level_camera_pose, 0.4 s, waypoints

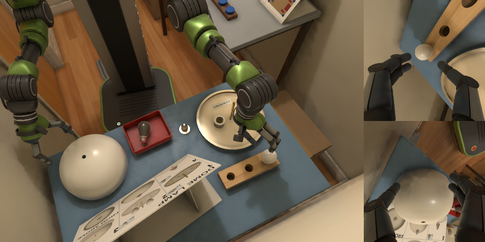R -455 786 328, 22 97 -8, 33 1 95, 99, tips 0 -59 146, 12 58 147, -12 58 147. L 211 754 308, 47 82 -33, -67 57 47, 53, tips 0 36 145, 12 -34 146, -12 -34 147. Base. Camera 868, -5 89 46, 100 5 0
R386696332522597492533501595099t500500500i500500500m500500500 L553688327547582467433557547053t500500500i500500500m500500500 B500500500

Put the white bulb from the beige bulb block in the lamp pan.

L560700321547582467433557547053
